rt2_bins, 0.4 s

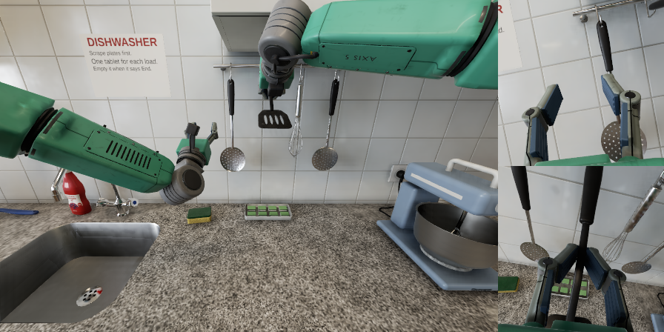R 699 -60 483, 92 0 -40, -1 -100 -1, 9. L 697 136 391, 89 -6 46, -7 -100 0, 50. Base. Head 0 20. Camera 138 1 474, 94 0 -35, 0 -100 0

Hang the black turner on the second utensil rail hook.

0 141 127 101 127 87 128 255 128 128 128 128 128 128 146 128 128 128 128 128
